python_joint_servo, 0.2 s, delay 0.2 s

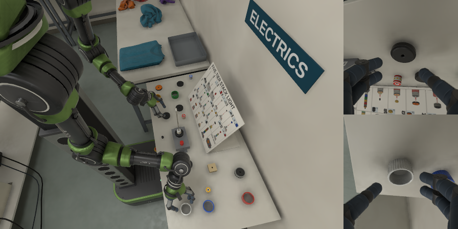R joints 17 -19 99 -40 -100 -29, 289 -405 66, 18 -38 -91, 93 36 3, 57, tips 0 -37 146, 12 36 147, -12 37 146. L joints -55 -33 106 -45 -81 -30, 283 126 61, 44 -21 -87, 30 95 -8, 55, tips 0 36 146, 12 -35 146, -12 -35 146. Torso joints 740. Base. Camera 301 -519 947, 3 56 -83, 98 -18 -9
right.servo_j([0.302, -0.328, 1.733, -0.705, -1.737, -0.502])
right.gripper.move(0.057)
right.move_thumb(0.000, -0.037, 0.146)
right.move_index(0.012, 0.036, 0.147)
right.move_middle(-0.012, 0.037, 0.146)
left.servo_j([-0.953, -0.582, 1.856, -0.777, -1.415, -0.528])
left.gripper.move(0.055)
left.move_thumb(0.000, 0.036, 0.146)
left.move_index(0.012, -0.035, 0.146)
left.move_middle(-0.012, -0.035, 0.146)
torso.move(0.740)
base.move(0.000, 0.000, 0.000)

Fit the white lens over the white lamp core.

right.servo_j([0.353, -0.277, 1.598, -0.714, -1.640, -0.485])
right.move_thumb(0.000, -0.038, 0.146)
right.move_index(0.012, 0.037, 0.147)
